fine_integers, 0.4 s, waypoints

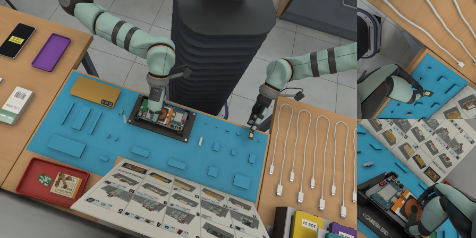R 361 -233 35, 5 9 -99, 92 -38 1, 15, tips 14 20 90, 14 59 91, 5 36 62. L 430 66 40, 86 -51 -6, 9 4 99, 0, tips 14 -35 104, 15 -44 105, 5 -38 52. Base. Camera 647 -244 724, -36 10 -93, 7 99 8
36089,-23344,3489,-25683,-17126,-1444,1465,1357,2046,8972,1404,5905,9095,529,3636,6228,43020,6551,4035,14200,8907,7260,0,1402,-3478,10361,1485,-4406,10498,547,-3789,5229,0,0,0

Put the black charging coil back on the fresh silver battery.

36116,-23365,4658,-25655,-17186,-1430,1499,1451,2026,9158,1312,5864,9202,528,3648,6237,43141,6492,3988,14218,8911,7260,0,1555,-4282,10081,1596,-3425,10103,546,-3791,5220,3,5,4
